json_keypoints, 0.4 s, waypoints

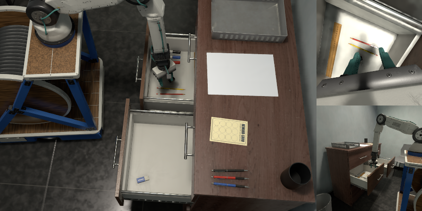R 746 -151 546, 12 -17 -98, -87 -48 -2, 51. Camera 649 -1037 2155, 3 42 -91, 100 -5 1
{"arm": {"points": [731.6, -130.2, 663.7, 776.8, -133.8, 547.2, 715.1, -167.9, 545.6]}}

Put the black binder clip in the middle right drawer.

{"arm": {"points": [761.5, -23.8, 545.0, 814.0, -36.7, 432.3, 757.0, -78.3, 432.5]}}
